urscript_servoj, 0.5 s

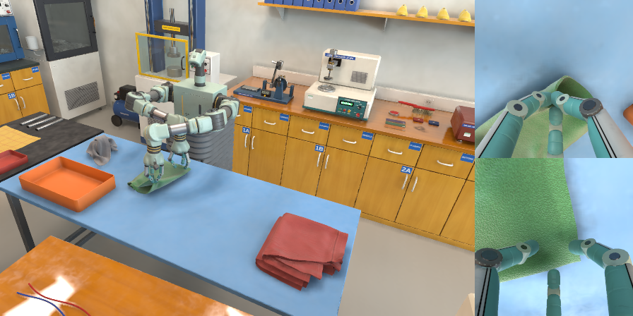R joints 100 -5 -101 92 -108 93 109, 406 120 41, 0 0 -100, -75 67 0, 44, tips 0 -30 147, 26 15 147, -26 15 147. L joints 101 19 -105 66 -107 94 3, 633 122 75, 10 -3 -99, 96 -25 10, 0, tips 0 3 146, 3 -7 148, -13 -4 142. Torso joints 248. Base. Camera 1624 992 940, -79 -36 -50, -44 90 5
servoj([1.7485, -0.0844, -1.7582, 1.6128, -1.8898, 1.6280, 1.9041]) # right
rq_move(176) # right
set_thumb([0.000, -0.030, 0.147]) # right
set_index([0.026, 0.015, 0.147]) # right
set_middle([-0.026, 0.015, 0.147]) # right
servoj([1.7672, 0.3274, -1.8317, 1.1596, -1.8635, 1.6427, 0.0502]) # left
rq_move(255) # left
set_thumb([0.000, 0.003, 0.146]) # left
set_index([0.003, -0.007, 0.148]) # left
set_middle([-0.013, -0.004, 0.142]) # left
set_torso([0.248])
set_base([0.000, 0.000, 0.0000])

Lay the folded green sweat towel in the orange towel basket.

servoj([1.7183, -0.0881, -1.7784, 1.6081, -1.9112, 1.6080, 1.9231]) # right
rq_move(177) # right
set_middle([-0.026, 0.015, 0.146]) # right
rq_move(179) # left
set_thumb([0.000, -0.028, 0.121]) # left
set_index([-0.035, 0.019, 0.105]) # left
set_middle([0.018, 0.010, 0.119]) # left
set_base([0.000, 0.000, 0.0003])
